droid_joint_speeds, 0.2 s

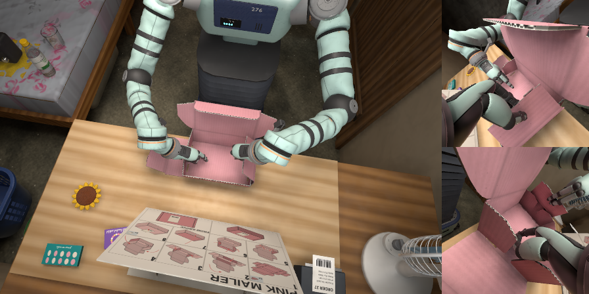R joints 51 26 -17 88 104 -113 -15, 534 -107 770, 0 -3 -100, 0 100 -3, 0, tips 28 66 79, 24 92 103, 4 34 54. L joints 74 32 -37 83 125 -121 10, 524 67 862, -17 24 -96, 4 97 24, 0, tips 14 -27 104, 18 -39 104, 3 -36 105. Torso joints 156. Base. Camera 820 -4 1600, -39 -1 -92, -14 99 5

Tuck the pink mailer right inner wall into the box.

[0.00, 0.00, 0.00, -0.01, 0.00, 0.00, 0.00, 1.00, 0.000, 0.000, 0.000, -0.001, -0.009, -0.001, 0.000, 0.000, 0.000, 0.12, -0.17, -0.14, -0.15, -0.10, 0.00, 0.04, 1.00, 0.000, 0.000, 0.000, 0.000, 0.000, 0.000, 0.000, 0.000, 0.000, 0.000, 0.000, 0.000, 0.00]
